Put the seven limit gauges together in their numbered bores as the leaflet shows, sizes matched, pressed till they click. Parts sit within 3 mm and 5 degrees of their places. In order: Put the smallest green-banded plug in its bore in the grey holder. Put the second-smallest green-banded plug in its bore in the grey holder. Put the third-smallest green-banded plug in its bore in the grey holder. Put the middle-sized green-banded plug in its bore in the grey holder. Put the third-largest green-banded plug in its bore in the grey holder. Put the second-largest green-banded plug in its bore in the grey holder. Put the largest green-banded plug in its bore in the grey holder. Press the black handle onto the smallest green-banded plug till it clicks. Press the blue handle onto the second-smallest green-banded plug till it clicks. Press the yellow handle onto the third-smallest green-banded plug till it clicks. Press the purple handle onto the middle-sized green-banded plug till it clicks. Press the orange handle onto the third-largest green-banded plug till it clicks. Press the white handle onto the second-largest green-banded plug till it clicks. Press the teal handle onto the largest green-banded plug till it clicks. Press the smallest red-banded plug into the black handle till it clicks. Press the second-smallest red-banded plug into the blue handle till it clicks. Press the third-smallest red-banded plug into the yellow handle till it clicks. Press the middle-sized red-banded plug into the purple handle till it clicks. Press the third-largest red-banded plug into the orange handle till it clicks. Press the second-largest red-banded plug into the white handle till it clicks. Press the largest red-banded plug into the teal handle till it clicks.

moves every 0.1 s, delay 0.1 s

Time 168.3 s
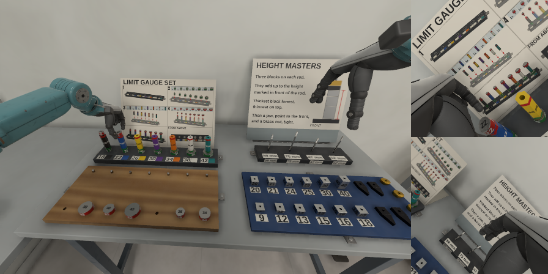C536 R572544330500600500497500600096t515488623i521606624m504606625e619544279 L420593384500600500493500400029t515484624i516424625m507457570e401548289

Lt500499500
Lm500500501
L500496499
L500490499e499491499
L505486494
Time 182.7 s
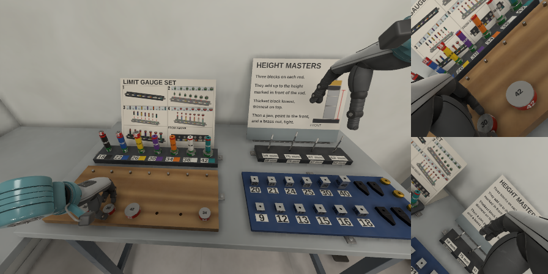C536 R572544330500600500497500600096t515488623i521606624m504606625e619544278 L433615318500600500493500400019t516478624i515431626m506457574e371552252

L500501500t499496500i500506500
Lt500495500i500501500
Lt500497499i500505498
Lt501492498i501509497m500500498
Lt501487497i502514496m500500497
hold
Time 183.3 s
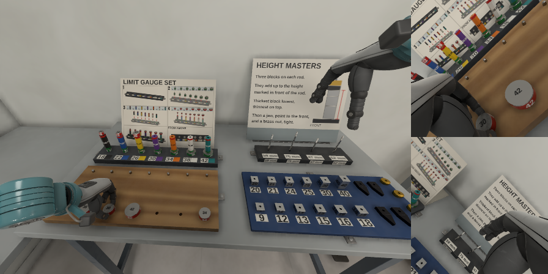C536 R572544330500600500497500600096t515488623i521606624m504606625e619544279 L433615318500600500493500400015t515476624i515435625m506457574e371553252

L500499500t501486497m500500497
L500493500m500500497
L501486502m500500497
L504481510
L507479520m500500497
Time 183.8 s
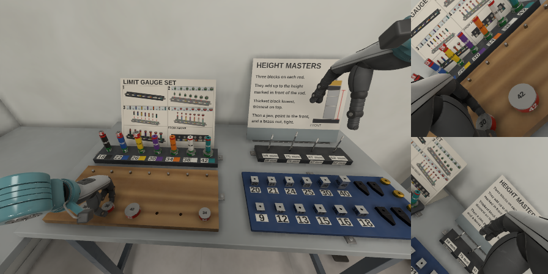C536 R572544330500600500497500600096t515488623i521606624m504606625e619544279 L433612318500600500493500400014t515475624i515436625m507456569e371552252

L510479532
L513480541
L515481545m500500497
L515481546
L515481545e525491534
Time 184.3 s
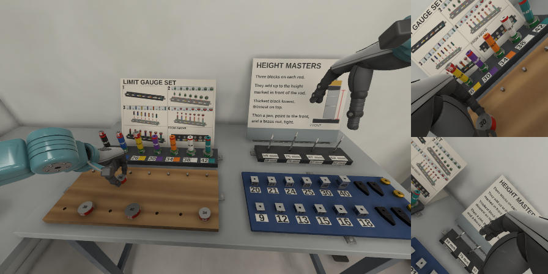C536 R572544330500600500497500600096t515488623i521606624m504606625e619544279 L440601337500600500493500400014t515475624i515436625m507456565e378550266

L515480545m500499498e526489532
L515481545
L515481545
L514481545
L514482544
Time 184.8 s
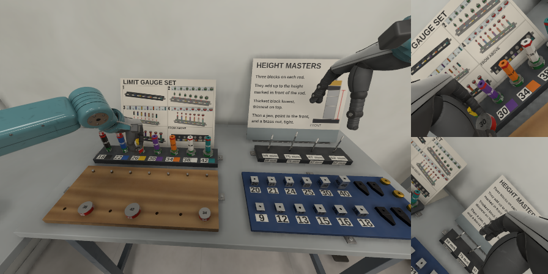C536 R572544330500600500497500600096t515488623i521606624m504606625e619544278 L448592361500600499493499400015t515475624i515436625m507455563e393545283

L513485541
L512490537
L509498529
L506504521
L503505511e511499505
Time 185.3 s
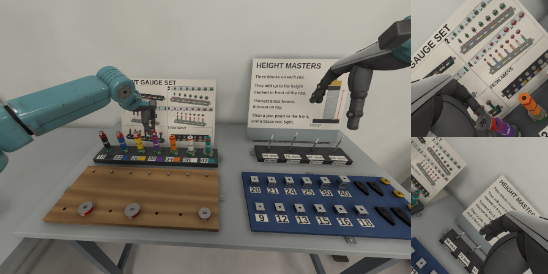C536 R572544330500600500497500600096t515488623i521606624m504606625e619544279 L454587379500600499493499400015t515475624i515436625m507455563e411544294

hold
hold
hold
hold
L499503501
L499506501
